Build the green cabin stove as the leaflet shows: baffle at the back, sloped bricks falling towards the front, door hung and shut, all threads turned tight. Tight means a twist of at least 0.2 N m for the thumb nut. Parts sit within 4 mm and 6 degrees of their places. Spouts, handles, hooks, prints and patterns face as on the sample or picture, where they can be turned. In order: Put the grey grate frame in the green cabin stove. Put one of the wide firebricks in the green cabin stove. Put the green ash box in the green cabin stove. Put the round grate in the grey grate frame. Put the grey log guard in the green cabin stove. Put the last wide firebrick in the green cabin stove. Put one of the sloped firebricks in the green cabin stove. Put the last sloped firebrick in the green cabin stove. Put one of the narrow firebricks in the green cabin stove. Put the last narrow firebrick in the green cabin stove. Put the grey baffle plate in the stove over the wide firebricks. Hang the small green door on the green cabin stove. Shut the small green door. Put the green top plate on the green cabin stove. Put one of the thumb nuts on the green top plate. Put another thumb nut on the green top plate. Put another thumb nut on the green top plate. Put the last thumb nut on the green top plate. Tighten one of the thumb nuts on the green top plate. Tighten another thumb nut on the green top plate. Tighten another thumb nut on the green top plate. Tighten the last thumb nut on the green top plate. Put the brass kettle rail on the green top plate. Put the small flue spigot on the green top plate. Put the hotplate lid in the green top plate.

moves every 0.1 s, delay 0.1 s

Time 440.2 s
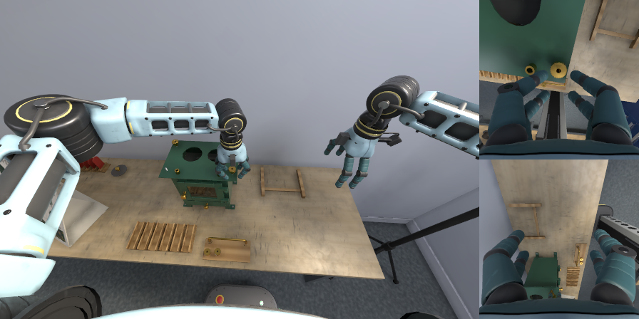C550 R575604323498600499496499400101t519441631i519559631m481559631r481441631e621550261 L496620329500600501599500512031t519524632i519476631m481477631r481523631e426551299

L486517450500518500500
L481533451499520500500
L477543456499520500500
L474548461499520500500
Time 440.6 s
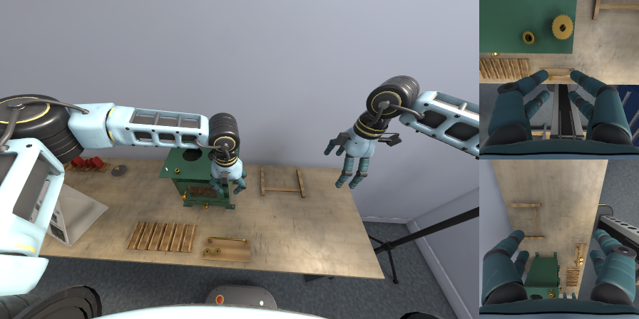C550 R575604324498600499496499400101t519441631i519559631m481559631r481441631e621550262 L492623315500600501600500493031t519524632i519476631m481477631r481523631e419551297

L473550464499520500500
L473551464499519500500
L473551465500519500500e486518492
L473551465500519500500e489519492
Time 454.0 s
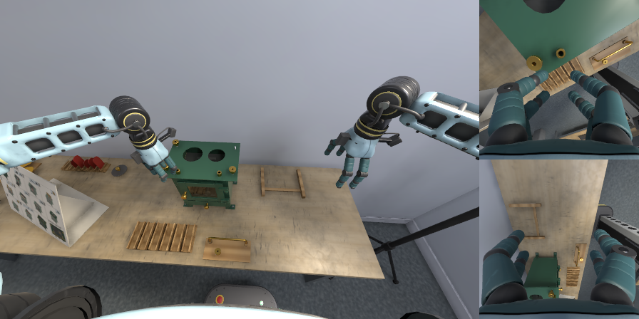C550 R575604324498600499496499400101t519441631i519559631m481559631r481441631e622550262 L441618325500600500583500444031t519523631i519477631m481477631r481523631e387553271

L537535457500479499500
L534542460500479499500
L532546462500479499500
L531548463499479499500
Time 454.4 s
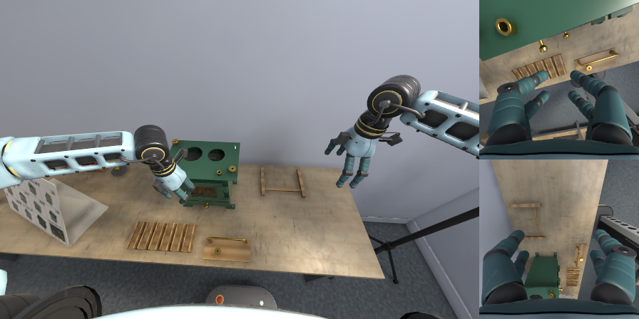C550 R575604324498600499496499400101t519441631i519559631m481559631r481441631e621550262 L453627312499600500593501464031t519523631i519477631m481477631r481523631e389555275

L530549464500480499500
L530549465500480499500
L530549465500480499500
L529549465500480499500e529533517
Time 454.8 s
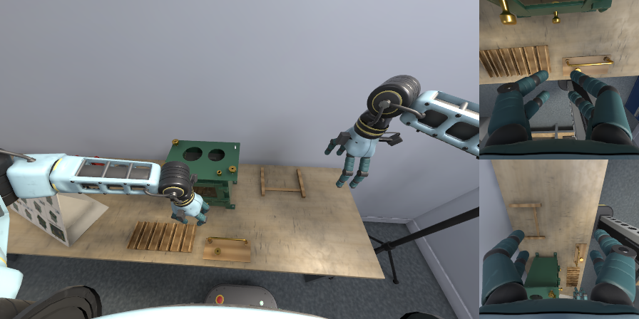C550 R575604324498600499496499400101t519441631i519559631m481559631r481441631e621550262 L465646299499600500600501491031t519523631i519477631m481477631r481523631e396563282

L529549465500480499500e532536514
L529549465501480499500e532538510
L528549467501480500500
L522547473501484500500
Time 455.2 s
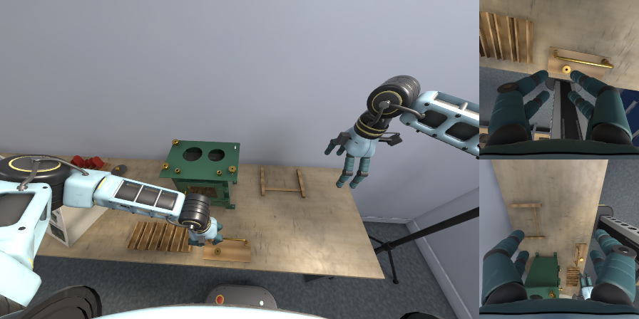C550 R575604324498600499496499400101t519441631i519559631m481559631r481441631e621550262 L476663287500600499599500515031t519523631i519477631m481477631r481523631e407575287

L514542482500489499500
L507532490
L502518495
hold
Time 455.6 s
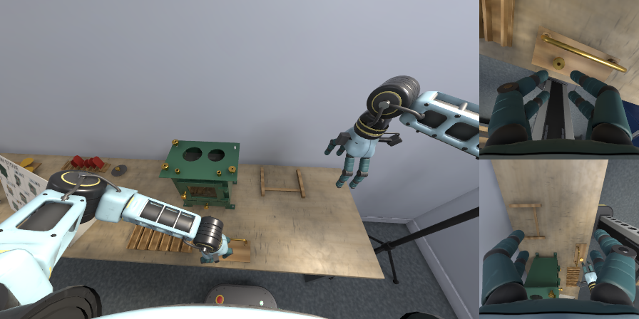C550 R575604324498600499496499400101t519441631i519559631m481559631r481441631e621550262 L482678280500600499596500530031t519524631i519477631m481477631r481523631e415587287

L499501499501500500500
hold
hold
hold
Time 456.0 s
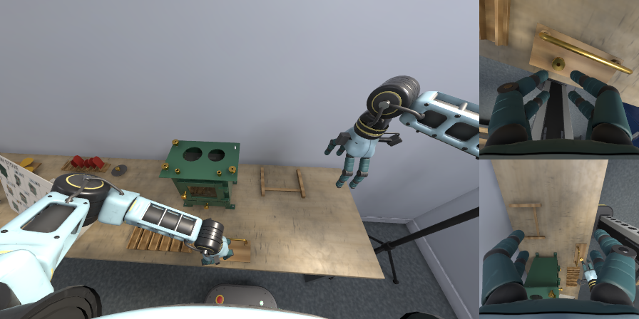C550 R575604324498600499496499400101t519441631i519559631m481559631r481441631e621550262 L482680280500600500595500530031t519523631i519477631m481477631r481523631e415588287

hold
hold
hold
L499500500
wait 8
R498499499
hold
hold
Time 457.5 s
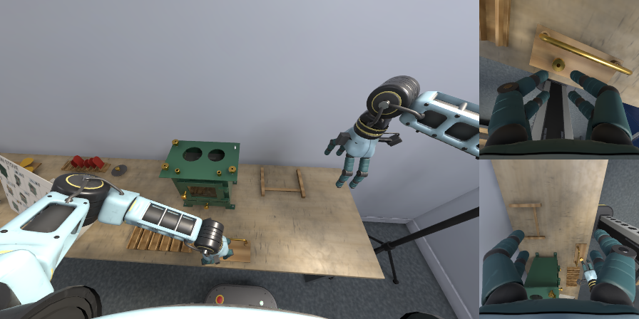C550 R575604324498600499496499400101t519441631i519559631m481559631r481441631e621550262 L482680280500600500595500530031t519523631i519477631m481477631r481523631e415588287

hold
L499512499
L498523499
L498527499
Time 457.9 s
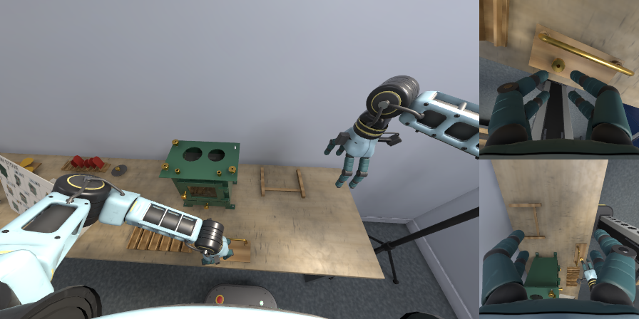C550 R575604324498600499496499400101t519441631i519559631m481559631r481441631e621550262 L482681280500600500595500530031t519524631i519477631m481477631r481523631e416589286

L499523499
L499519499
L499516499
L499511499
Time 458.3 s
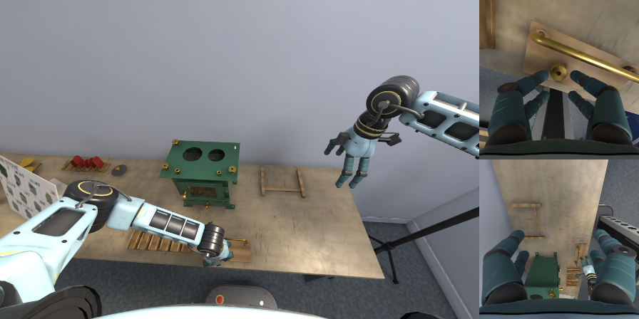C550 R575604324498600499496499400101t519441631i519559631m481559631r481441631e621550262 L482690280500600500595500530031t519523631i519477631m481477631r481523631e418593285

hold
hold
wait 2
Lt500496500i500504500m500504500r500495500
hold
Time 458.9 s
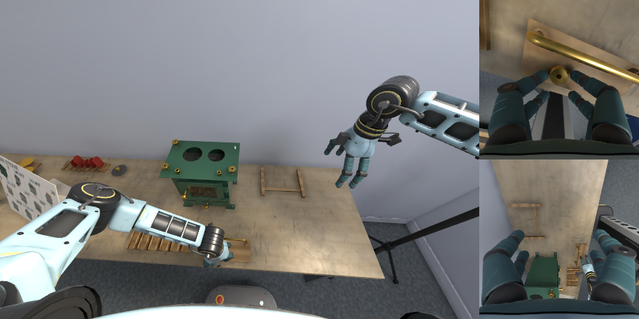C550 R575604324498600499496499400101t519441631i519559631m481559631r481441631e621550262 L482692280500600500595500530030t519523631i519477631m481477631r481523631e419594284

Lt500496500i500504500r500495500
Lt500496500i500504500m500504500r500495500
Lt500496500i500504500m500504500r500497500
Lt500501500i500501500m500500501r500499500
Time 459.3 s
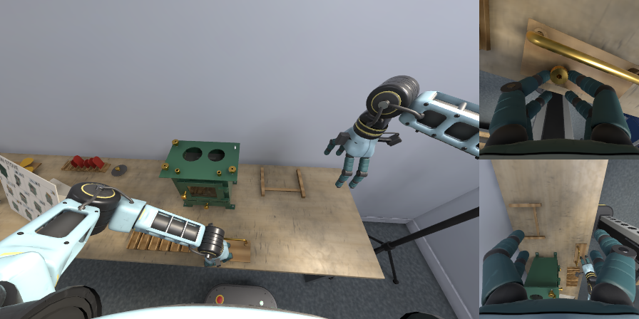C550 R575604324498600499496499400101t519441631i519559631m481559631r481441631e621550262 L482692280500600500595500530022t519519631i519481631m481481631r481517631e419594284

Lt500491496i500516493m500515494r500485493
Lt500481491i500530484m500528485r500471484
L499497499t500477489i500534481m500531482r500469481
L499491499t500479490i500531483m500520488r500480488
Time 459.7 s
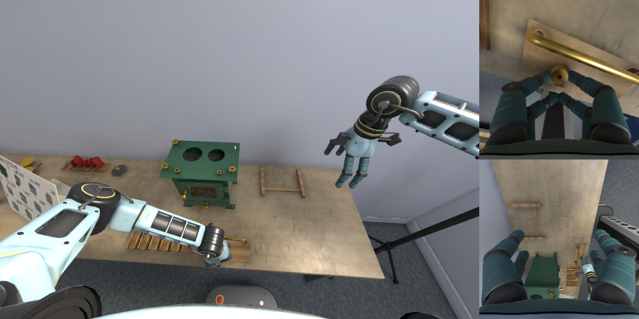C550 R575604324498600499496499400101t519441631i519559631m481559631r481441631e621550262 L482692280500600500595500530017t519517630i519483630m481494626r481504626e419594284

L499483500t500480491i500531484m500519489r500482489
L500475500t500481492i500530485m500518490r500483490
L500465503i500529485m500517490e492481508
L501454509t500482493m500516491r500484491e490475511
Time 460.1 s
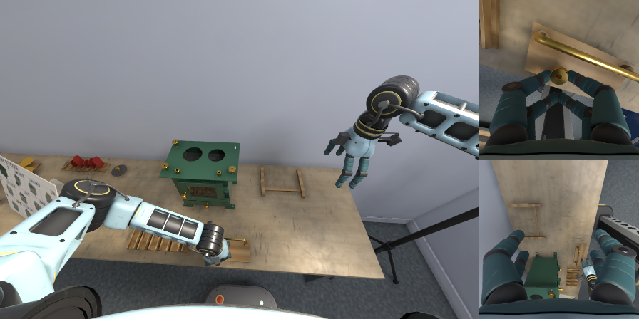C550 R575604324498600499496499400101t519441631i519559631m481559631r481441631e621550262 L482686280500600500595500530017t519516629i519483630m481494626r481504626e417592285

L502445517i500528486e490470512
L504440525t500483493m500515492r500485492e490467512
L505439530i500527487
L505438532i500526487m500514492r500486492
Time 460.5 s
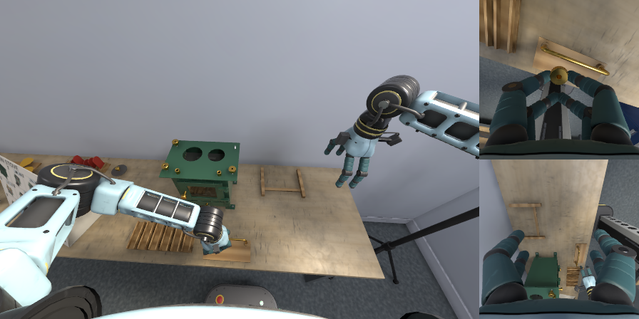C550 R575604324498600499496499400101t519441631i519559631m481559631r481441631e621550262 L483667287500600501595500530017t519517630i519483630m481493627r481504626e413582289

L505438533t500484494i500526488m500514493r500487493
L505438533i500525488m500513493
L506438533
L506437533t500485494r500488493
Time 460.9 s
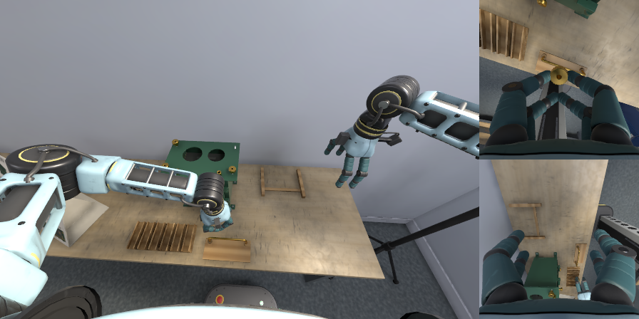C550 R575604324498600499496499400101t519441631i519559631m481559631r481441631e621550262 L484646298500600500595500530017t519517630i519483630m481493627r481504626e411571291

L506437534i500524489m500512494r500488494
L506438534
L506441538t500486495i500523490r500489495e509471507
L508446543m500511495
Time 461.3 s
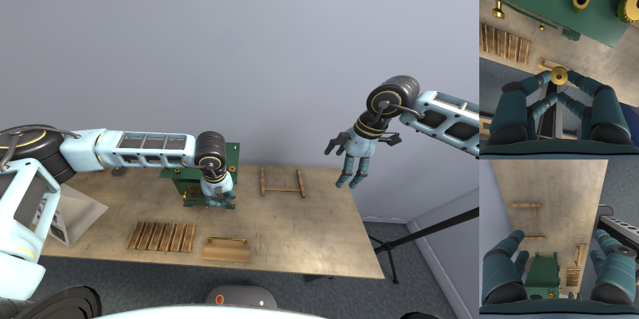C550 R575604324498600499496499400101t519441631i519559631m481559631r481441631e621550262 L486625310500600500595500530017t519517630i519483630m481493627r481504627e412562294

L510456550r500490494
L512467557t500487495i500522490m500510495
L513480562i500521491r500491495
L515490566m500509495
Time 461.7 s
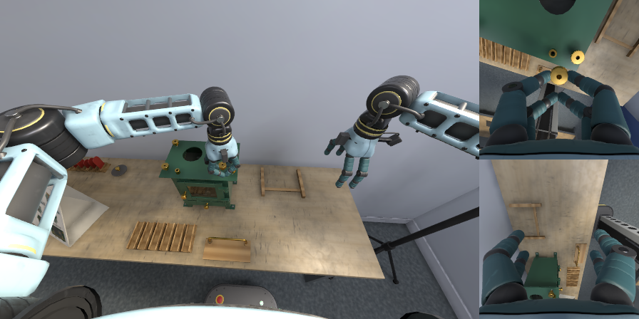C550 R575604324498600499496499400101t519441631i519559631m481559631r481441631e621550262 L490611328500600499595500530018t519517630i519483630m481493627r481504627e418554297

L517501565t500488496r500492496
L519509564
L518516553m500509496
L514523538
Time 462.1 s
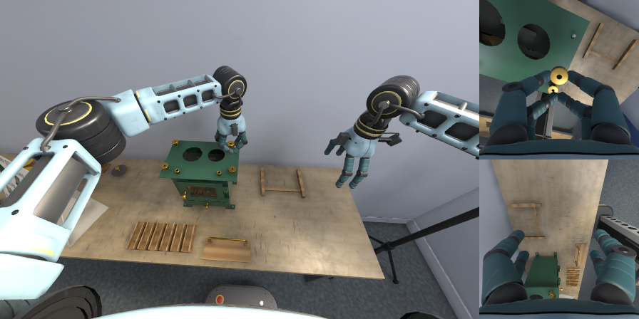C550 R575604323498600499496499400101t519441631i519559631m481559631r481441631e621550261 L496611351500600498595501530018t519517630i519483630m481493627r481504627e435554301

L508522521
L503515509i500519492
hold
hold
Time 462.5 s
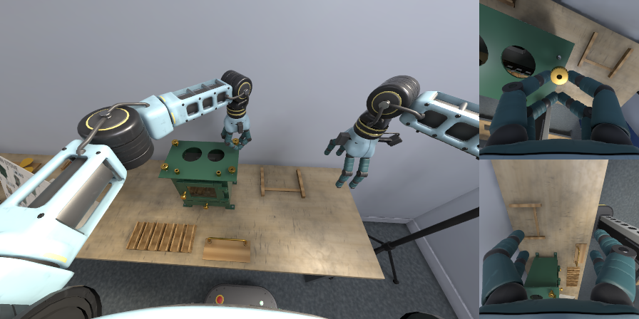C550 R575604323498600499496499400101t519441631i519559631m481559631r481441631e621550261 L499617359500600499595500530018t519517630i519483630m481493627r481504627e447558301

Lt500488496m500508496r500493496
L499500499
hold
hold
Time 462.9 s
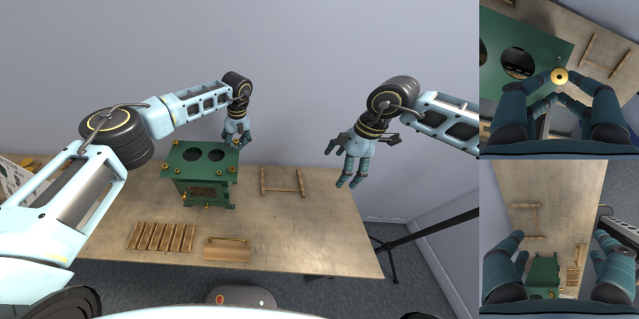C550 R575604323498600499496499400101t519441631i519559631m481559631r481441631e621550261 L499618359500600500595500530018t519517630i519483630m481493627r481504627e447558302

Li500518493r500493497
Lm500507497
hold
hold
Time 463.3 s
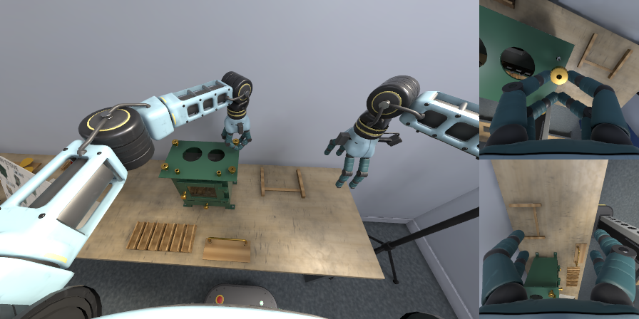C550 R575604323498600499496499400101t519441631i519559631m481559631r481441631e621550261 L499618359500600500595500530018t519517630i519483631m481493627r481504627e447558301

hold
Lt500490497i500517493m500506497r500495497
hold
Lm500505498
Lt500490497i500516494r500496498
hold
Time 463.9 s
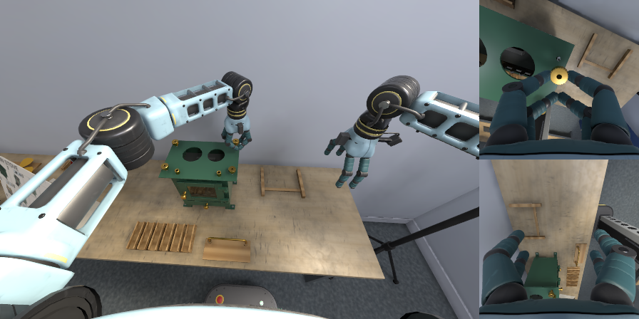C550 R575604323498600499496499400101t519441631i519559631m481559631r481441631e621550261 L499618359500600500595500530018t519517631i519483631m481492627r481505627e447558301

Lt500491497m500504498
Li500515494r500497498
Li500514495m500503499r500497499
L498501500t500492497
L497504503
L496506506
L496508507501500501500r500497499
L496508505
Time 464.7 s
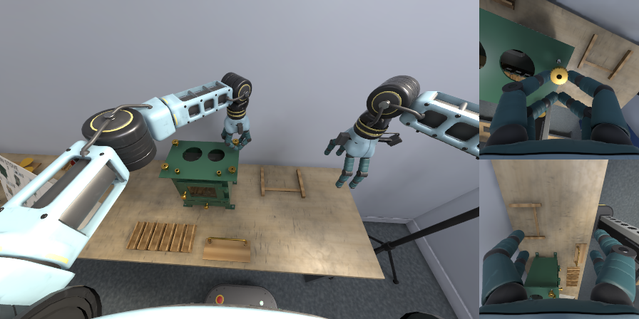C550 R575604323498600499496499400101t519441631i519559631m481559631r481441631e621550261 L499619360500600500595500530018t519517631i519483631m481492628r481505627e449559301

L497508502
L498506500r500497498
L498504499
hold
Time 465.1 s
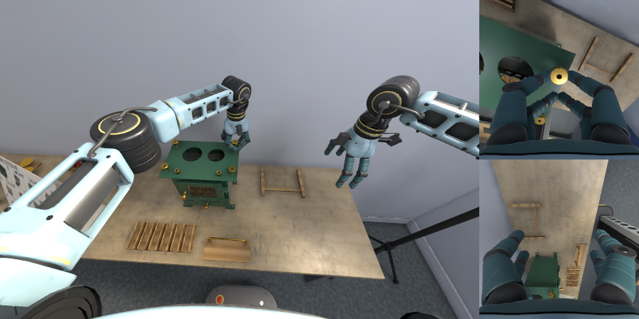C550 R575604323498600499496499400101t519441631i519559631m481559631r481441631e621550261 L498622362499600501595501530018t519517631i519483631m481492628r481505627e451560301

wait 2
Lt500491497i500515494m500504498r500496498
hold
L498499498
L497499497m500504498
hold
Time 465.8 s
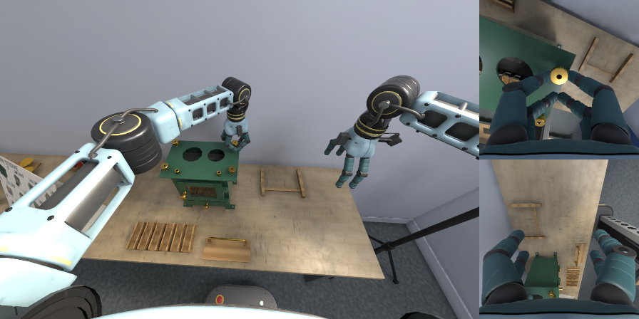C550 R575604323498600499496499400101t519441631i519559631m481559631r481441631e621550261 L498623362499600501595501530018t519517631i519483631m481492628r481505627e451560301

hold
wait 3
L499500498
L499502498
L499505498
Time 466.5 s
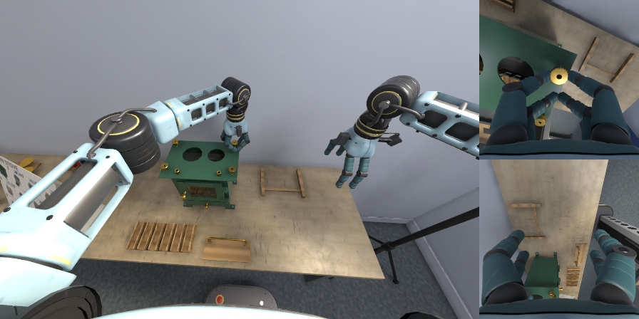C550 R575604323498600499496499400101t519441631i519559631m481559631r481441631e621550261 L498623362499600501595501530018t519517631i519483631m481492628r481505627e450560301

L498506498
L498506498
L498505499
hold
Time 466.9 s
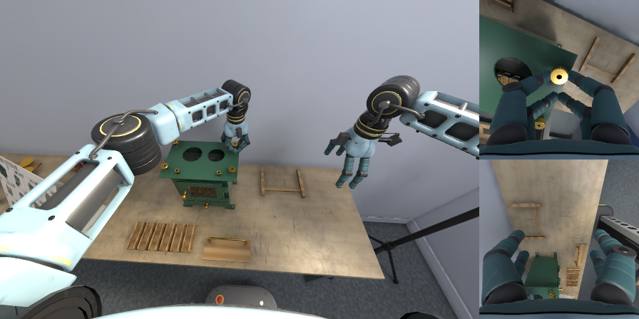C550 R575604323498600499496499400101t519441631i519559631m481559631r481441631e621550261 L498624362499600501595501530018t519517631i519483631m481492628r481505627e450561301

hold
Lt500490497i500516494m500505498r500495498
L498499498
hold
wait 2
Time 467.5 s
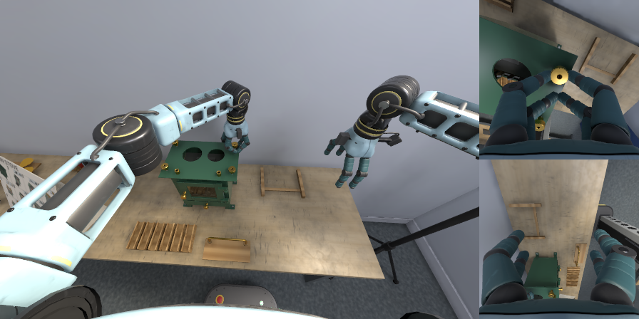C550 R575604323498600499496499400101t519441631i519559631m481559631r481441631e621550262 L498625362499600501595501530018t519518631i519483630m481492628r481505627e450561301

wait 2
Lt500491497i500513495
Lt500496499i500506498m500502499r500498499
Lt500501500i500499500m500499500r500501500
Lt500503500i500497500m500497500r500503500
Lt500505500i500495500m500495500r500505500
Lt500506500i500494500m500490502r500512502
Lt500504500i500496500m500489502r500513503
Lt500501500m500491502r500512503
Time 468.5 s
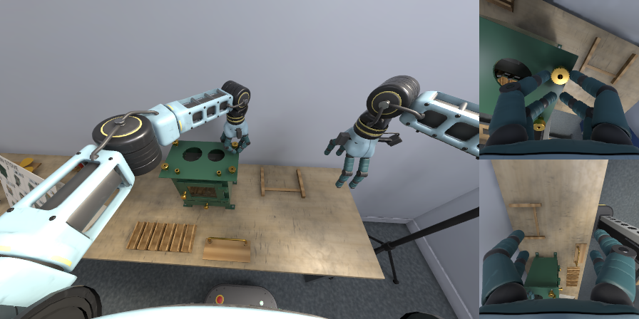C550 R575604323498600499496499400101t519441631i519559631m481559631r481441631e621550261 L497625362499600501595501530026t519522631i519480631m481489628r481508627e450561301

Lt500499500m500494502r500508502
L499493498m500496501r500505501
L498485497m500497501
L490475494500495500500
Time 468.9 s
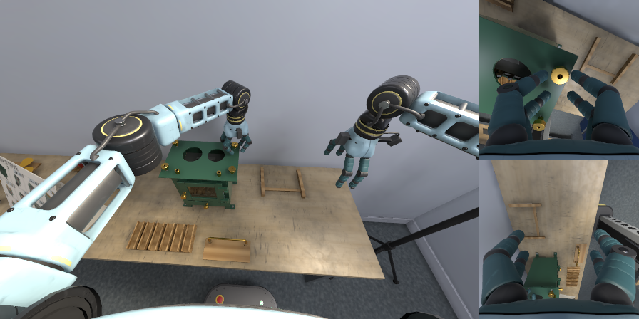C550 R575604323498600499496499400101t519441631i519559631m481559631r481441631e621550261 L498625362499600501595501530031t519524631i519477631m481478630r481522631e450561301

L480468488500489500500
L462470479500478499500
L445475469500468499500
L433481462499461499500
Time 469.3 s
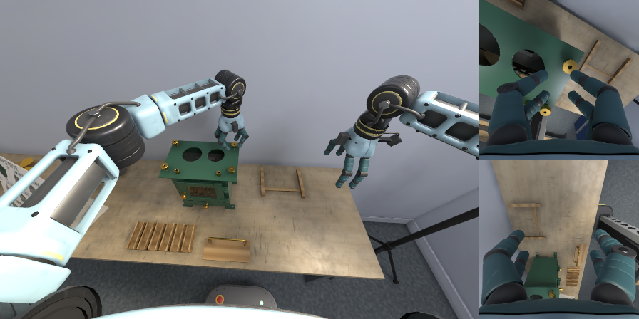C550 R575604323498600499496499400101t519441631i519559631m481559631r481441631e621550261 L492616359499600501591501541031t519524631i519477631m481477631r481523631e440557301

L428484459499458499500
L427485458498456499500
L428485458498456499500
L431485459498457500500
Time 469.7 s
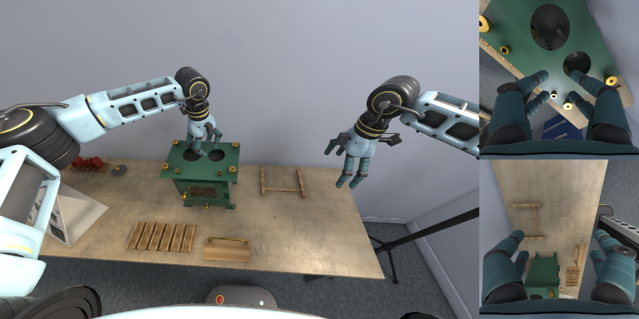C550 R575604323498600499496499400101t519441631i519559631m481559631r481441631e622550261 L470610346500600502562499578031t519524631i519477631m481477631r481523631e412554294

L434486462498460500500
L444488468498466500500
L456491474499473500500
L472494483499483500500
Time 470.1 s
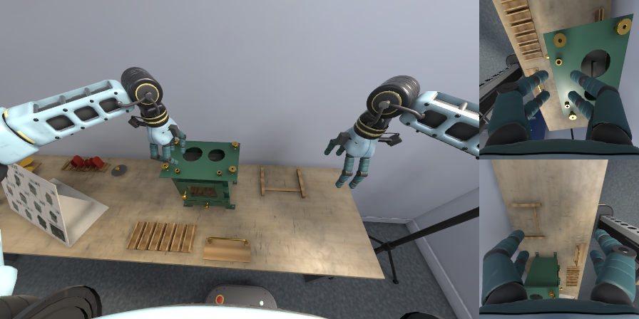C550 R575604324498600499496499400101t519441631i519559631m481559631r481441631e621550262 L450605334500600501524499597031t519524631i519477631m481477631r481523631e392553278

hold
hold
hold
hold
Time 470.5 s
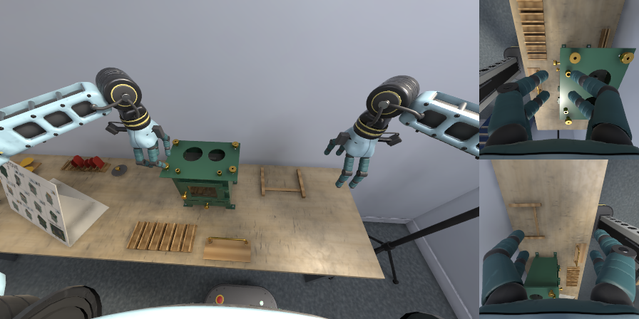C550 R575604324498600499496499400101t519441631i519559631m481559631r481441631e622550262 L440603329501600501505499600031t519524631i519477631m481477631r481523631e388553273

hold
hold
hold
hold
L501500499
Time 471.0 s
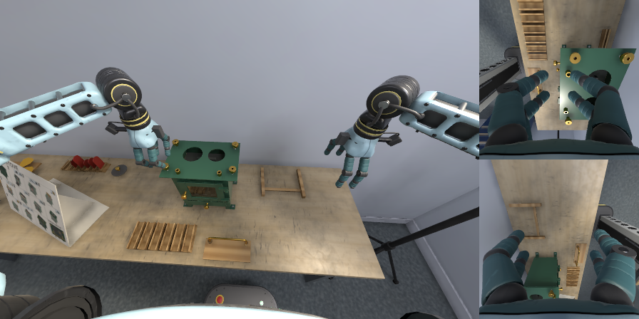C550 R575604324498600499496499400101t519441631i519559631m481559631r481441631e622550262 L440603329501600500505500600031t519524631i519477631m481477631r481523631e388553273

hold
hold
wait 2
B504506500
B513518500
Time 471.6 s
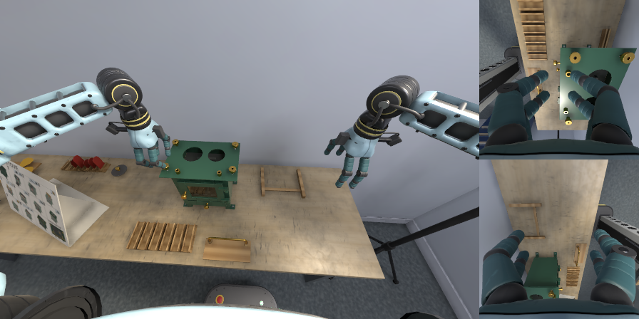C550 R575604324498600499496499400101t519441631i519559631m481559631r481441631e621550262 L441603329500600500505500600031t519524631i519477631m481477631r481523631e388553273

B522530501
B526535501
B525534501
B519526501
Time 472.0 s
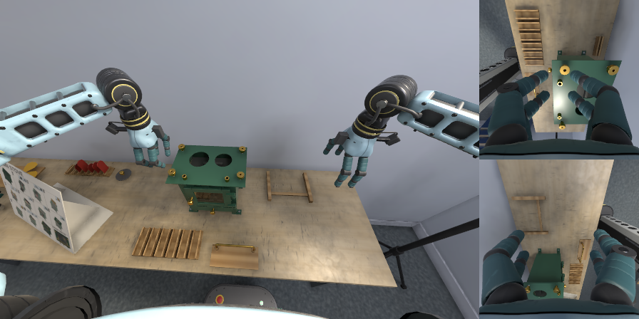C550 R574604325497600500496500400101t519441631i519559631m481559631r481441631e617550266 L439603330500600501505499600031t519524631i519477631m481477631r481523631e384553276

B509512501
hold
hold
hold
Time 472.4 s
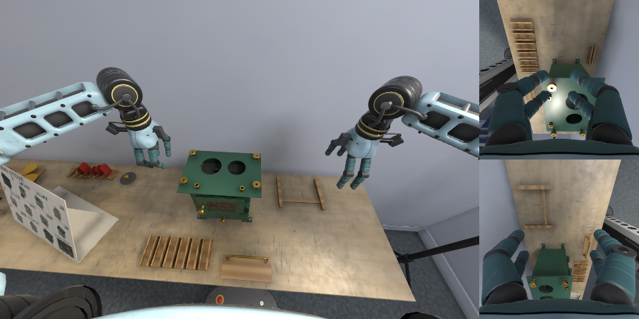C550 R577604322498600499496499400101t519441631i519559631m481559631r481441631e625550259 L442604328501600500505500600031t519524631i519477631m481477631r481523631e391553271

hold
hold
hold
hold
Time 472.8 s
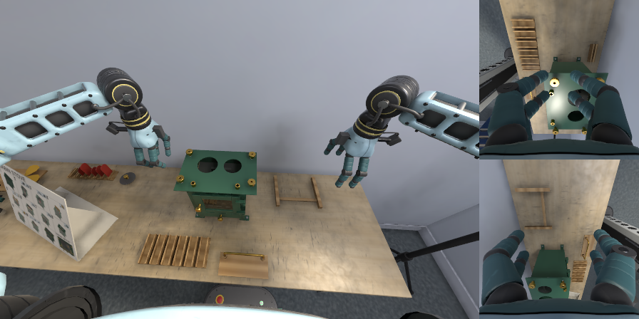C550 R575604324498600499496499400101t519441631i519559631m481559631r481441631e620550263 L440603330500600500505500600031t519524631i519477631m481477631r481523631e387553274

hold
hold
hold
hold
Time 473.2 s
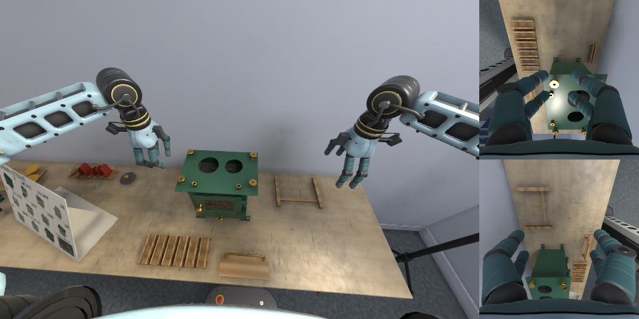C550 R575604324498600499496499400101t519441631i519559631m481559631r481441631e621550262 L441603329500600500505500600031t519524631i519477631m481477631r481523631e388553273

hold
R492500499500487501500t500512500i500489500m500489500r500510500 L501502506501486498500
R486501498500475502500t500513500i500488500m500488500r500512500 L505503511502473497500
R481502499499464502500t500512500i500488500m500488500r500511500 L507504517503462496500
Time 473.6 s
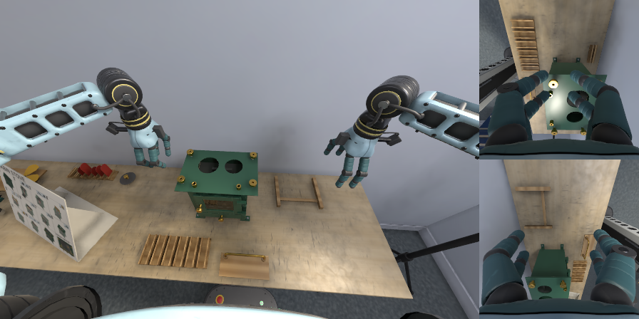C550 R575604324498600499499499400097t519444631i519557631m481558631r481443631e621550262 L441604330501600500501500600031t519524631i519477631m481477631r481523631e388553273

R479503500499461502500t500512500i500489500m500488500r500511500 L508505519503459496500
R478503501499459502500t500513500i500488500m500488500r500511500 L507506520503457495500
R478503500499459502500t500512500i500488500m500488500r500511500 L507507520503457495500
R477503499498459502500t500512500i500488500m500488500r500511500 L507506520504457496500
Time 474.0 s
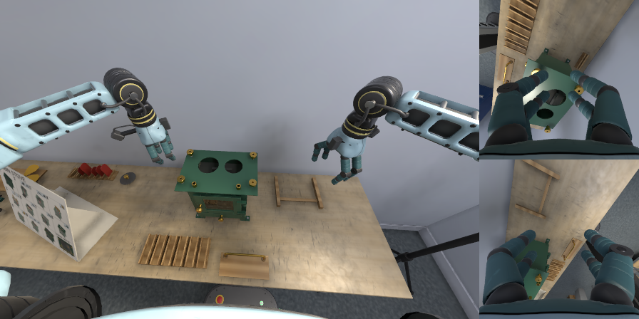C550 R568605324496600496542498409065t519461631i519543631m481543631r481457631e618551267 L443606336504600505456498590031t519524631i519477631m481477631r481523631e390554276

R477502499498458503500t500512500i500488500m500488500r500512500e486499518 L508506519504457496500
R478502500498458503500t500505500i500488500m500488500r500512500e485497518 L508506520505457496500
R478503500498459502500t500505500i500495500m500495500r500510500e485498517 L508506519505457497500e510500512
R478503500498459502500i500494500m500495500r500506500 L508506520505457497500e513498513
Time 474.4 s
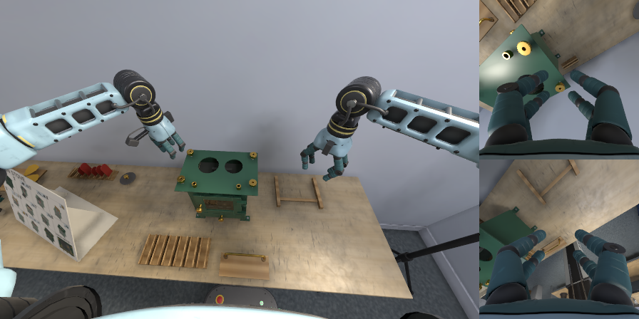C550 R560606324497600492581498441039t519474631i519529631m481529631r481470631e614551272 L446608344505599512417498556031t519524631i519477631m481477631r481523631e393555279

R477503500498459501500i500496499m500496499r500504499 L509505520505457498500
R477502500498459501500t500508498i500486497m500486497r500511497 L509505520506457498500
R477503500498459501500t499500500i500499500m500498500r500501500 L509505519506457499500
R478503499498458501500t500499500 L508506519506458499500
